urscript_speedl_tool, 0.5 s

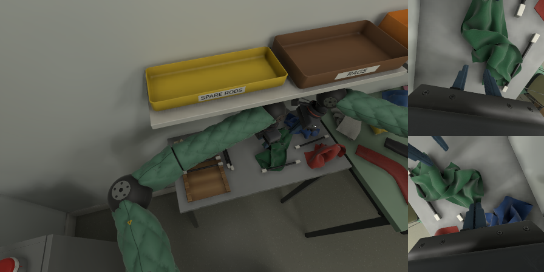R 363 700 453, -30 95 -6, 4 8 100, 2. L 231 699 401, 11 99 2, 37 -3 -93, 35. Base. Camera 748, -2 85 52, 100 3 0

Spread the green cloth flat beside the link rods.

speedl(in_tool([0.000, 0.000, 0.000, 0.00, 0.00, 0.00]), a=5) # right
rq_move(255) # right
speedl(in_tool([0.028, -0.003, 0.018, 0.02, -0.05, 0.53]), a=5) # left
rq_move(174) # left
set_base([0.000, 0.000, 0.000])
